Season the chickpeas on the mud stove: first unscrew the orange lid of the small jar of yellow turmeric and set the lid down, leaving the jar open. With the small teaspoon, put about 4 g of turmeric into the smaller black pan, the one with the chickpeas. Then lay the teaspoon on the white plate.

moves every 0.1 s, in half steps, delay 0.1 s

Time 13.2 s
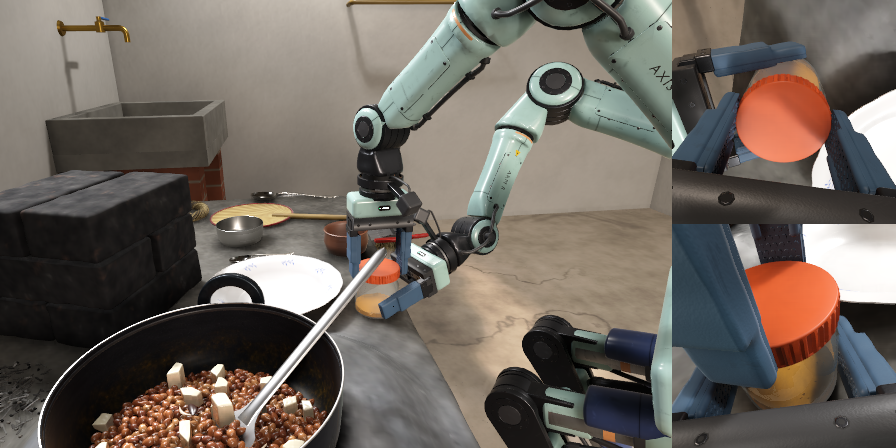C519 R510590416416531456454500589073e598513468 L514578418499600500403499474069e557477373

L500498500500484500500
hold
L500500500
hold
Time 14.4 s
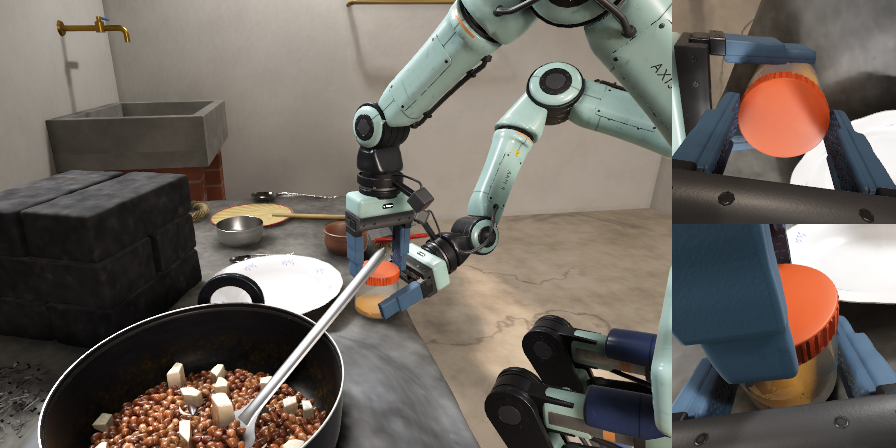C519 R510590416416530456454500589072e598513468 L514577418499600500409499459069e557477373

L498460518502516498500
L490462542502540498500
L481478564500564500500
L475500586498586500500
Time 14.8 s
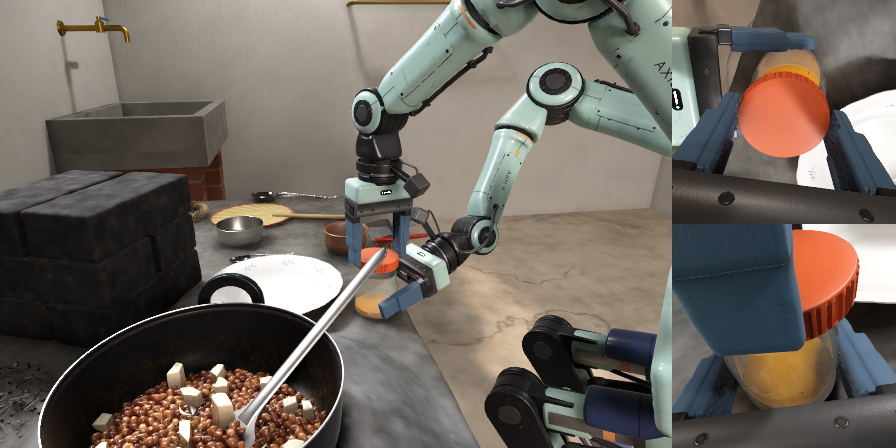C519 R510590416416531456454500589072e598513468 L514572421500600500405500468069e558476373

L473514600500598500500e453566551
L471526606500604500500e443586547
L471538602502604500500e439600547
L473550592502592500500
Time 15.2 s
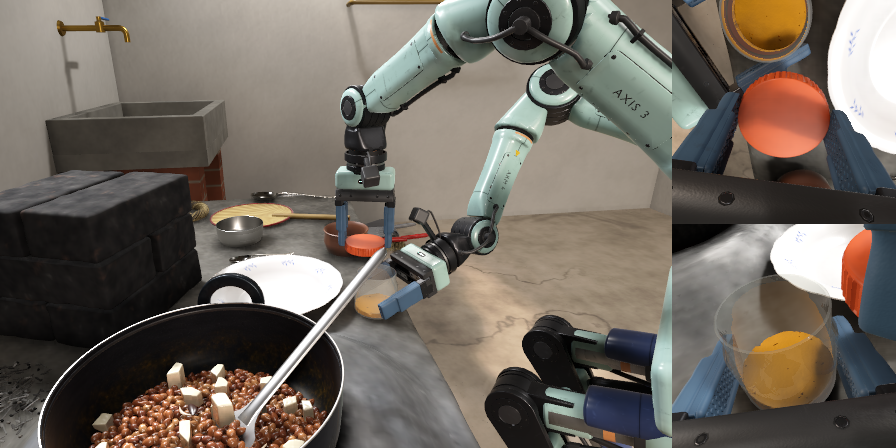C519 R510590416416531456454500589072e597513468 L509573438500600499403500525069e550487382

R500498500 L479562576502578500500
R500488500 L487572552502550500500
R502478500 L492574528502528502500
R512464506 L496566510500510502500
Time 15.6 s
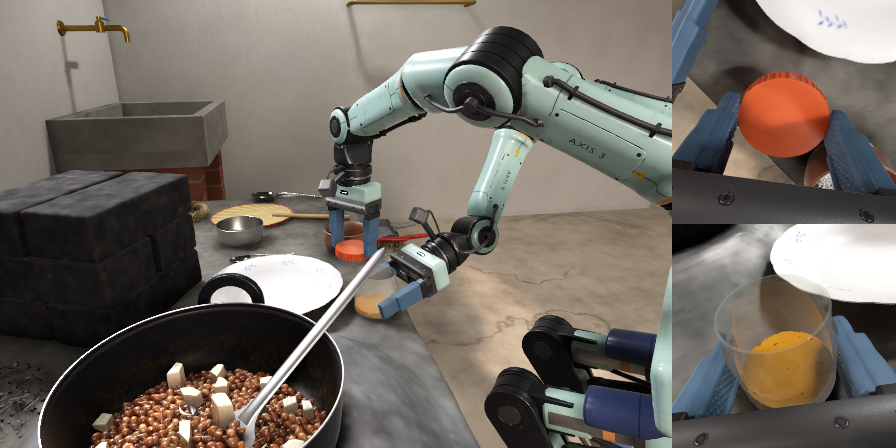C519 R510589416416531456454500589072e598512468 L505583452501600500427501568069e544504392

R528456514 L498552502
R550456527 L500534500
R568464535 L500518500
R580480543
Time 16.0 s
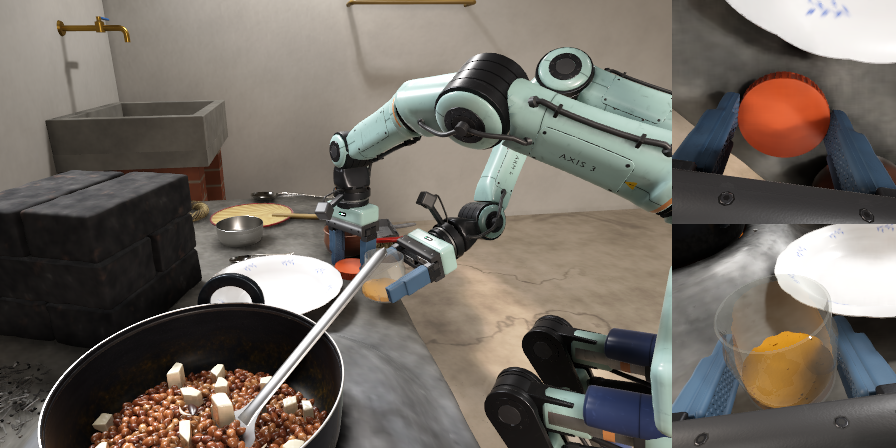C519 R514582418416531456454500589072e602505470 L505593454500600499430501572069e542509394

R578490541
R554498529 L500514500502500502500
R526500514
hold
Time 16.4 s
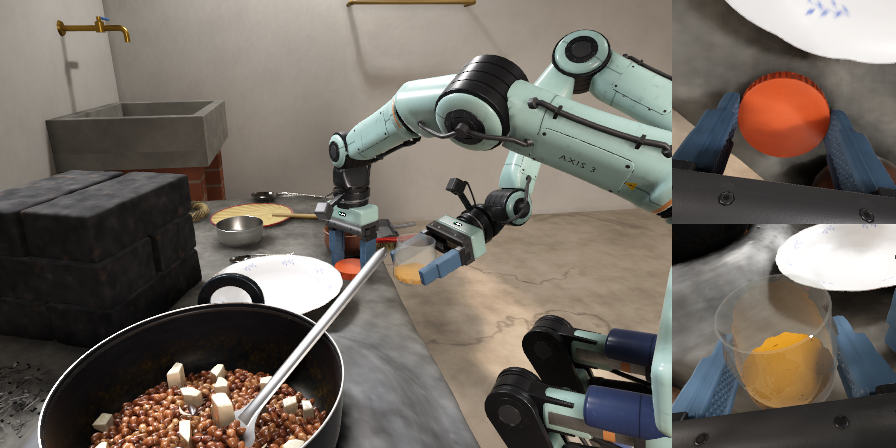C519 R528580425416531456454500589072e611499475 L505593454500600499430501572069e542510395

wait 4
R498500500
hold
hold
R510502508 L498502500502500502513
R522504514 L494488502502504504500
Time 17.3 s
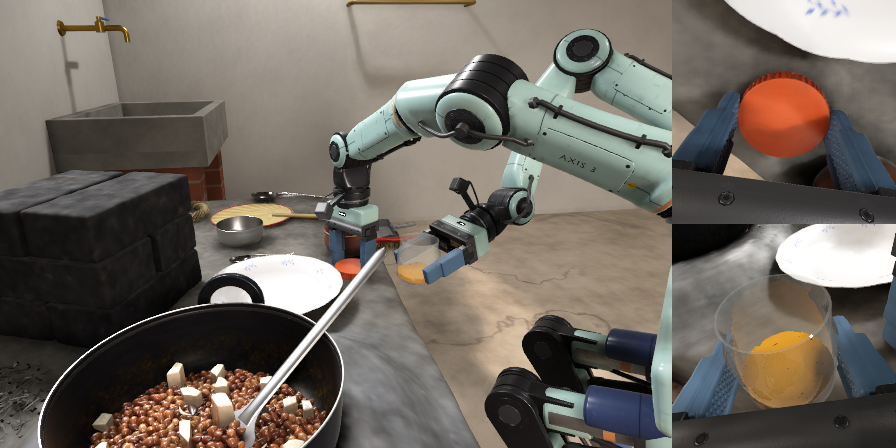C519 R528580426416531456454500589072e611499475 L505593454500600499430501572069e542510394

R522504514 L478460510504516512500
R514502506 L458442522504532522494
L426442537502552536500
L403454549499570550460
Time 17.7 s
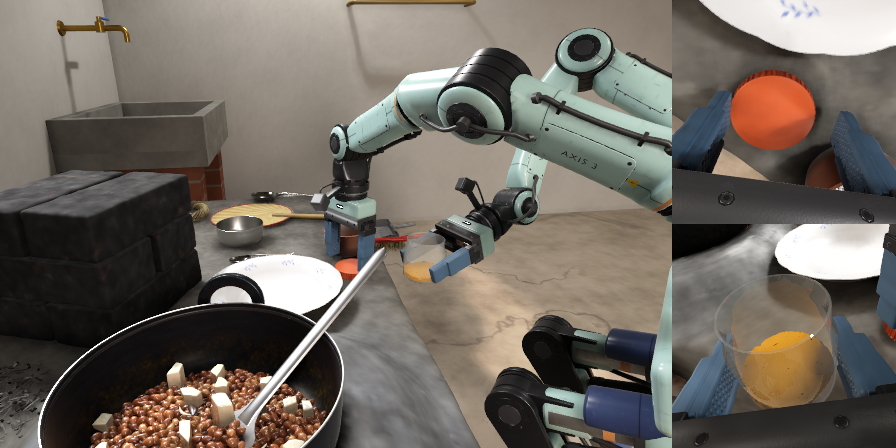C519 R532580427416531456454500589072e613498476 L501588455494600501437495578076e543507394

L389466557495580558500
L383474559489584562500
L385482559483580564500
L391488557479572562500
